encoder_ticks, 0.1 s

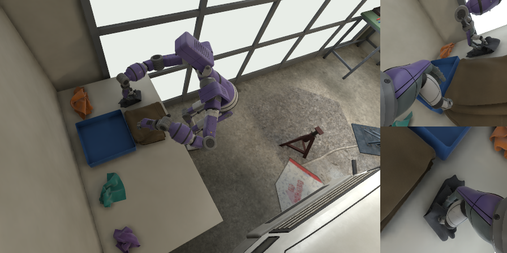R joints 107 8 -72 43 71 -97 16, 580 -83 44, -67 -20 -72, 69 21 -70, 7, tips 17 39 122, 21 61 125, 4 61 124, -13 57 122. L joints 75 72 -35 115 78 -59 6, 526 265 164, 15 -8 -99, -85 50 -17, 51, tips 15 -14 124, 21 -80 126, 4 -80 126, -12 -81 122. Torso joints 368. Base. Camera 562 938 1469, -22 -43 -87, -97 21 15
3265,2143,1232,2534,2854,940,2225,7,17,39,122,21,61,125,4,61,124,-13,57,122,2901,2868,1655,3356,2937,1380,2113,51,15,-14,124,21,-80,126,4,-80,126,-12,-81,122,368,0,0,2048

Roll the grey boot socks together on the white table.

3278,2091,1225,2421,2852,948,2160,0,17,52,117,20,52,122,4,57,123,-13,57,122,2901,2868,1655,3356,2938,1381,2112,52,15,-13,124,21,-80,126,4,-79,125,-12,-80,122,368,0,0,2048
